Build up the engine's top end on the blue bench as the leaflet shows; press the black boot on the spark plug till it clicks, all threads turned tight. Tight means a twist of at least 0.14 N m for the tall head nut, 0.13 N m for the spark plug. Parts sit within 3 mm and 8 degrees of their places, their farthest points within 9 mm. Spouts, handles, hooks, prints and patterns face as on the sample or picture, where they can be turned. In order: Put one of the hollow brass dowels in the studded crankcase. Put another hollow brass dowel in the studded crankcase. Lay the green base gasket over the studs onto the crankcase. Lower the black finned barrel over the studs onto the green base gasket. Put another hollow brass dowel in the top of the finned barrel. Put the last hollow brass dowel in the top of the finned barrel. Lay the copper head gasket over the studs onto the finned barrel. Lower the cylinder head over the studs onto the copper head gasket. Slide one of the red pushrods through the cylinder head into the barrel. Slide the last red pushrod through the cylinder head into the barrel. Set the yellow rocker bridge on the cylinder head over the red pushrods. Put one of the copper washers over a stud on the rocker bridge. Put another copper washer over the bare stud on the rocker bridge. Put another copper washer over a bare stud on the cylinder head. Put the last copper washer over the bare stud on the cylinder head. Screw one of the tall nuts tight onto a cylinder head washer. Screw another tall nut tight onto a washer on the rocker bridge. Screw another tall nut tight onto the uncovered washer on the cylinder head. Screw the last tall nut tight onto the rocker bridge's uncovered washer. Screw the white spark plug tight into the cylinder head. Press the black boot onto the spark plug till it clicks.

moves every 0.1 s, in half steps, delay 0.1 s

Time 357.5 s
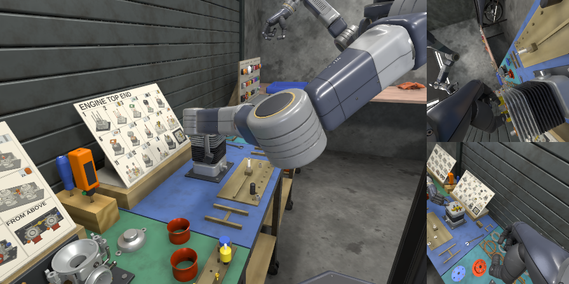C522 R569493540499598482400500508012t517528606i518566608m507544574r490541566l479539559e645495522 L497563448465538586407499463010t515471624i515435625m507457572r490459563l478460557e528525331

Lm500500502l501500502
Lr500500502
Lm499499502
L502500496r500501501l500500501
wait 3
L501478498501498498500t500502500i500498500
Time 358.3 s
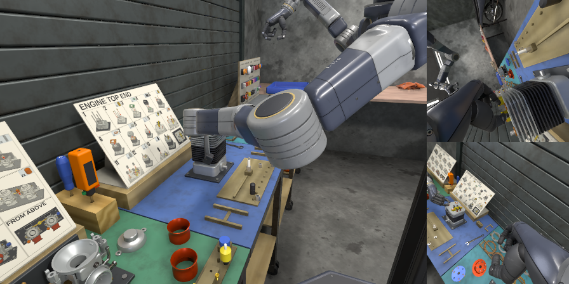C522 R569494540499598482400500508012t517528606i518566608m507544574r490541566l479539559e645495522 L497564448465538586407499462010t515471625i515436625m506456574r490460566l478461560e528525331

L503456499501494494500
L503446499497484488500
L505448498493476481500
L513460500493472477500
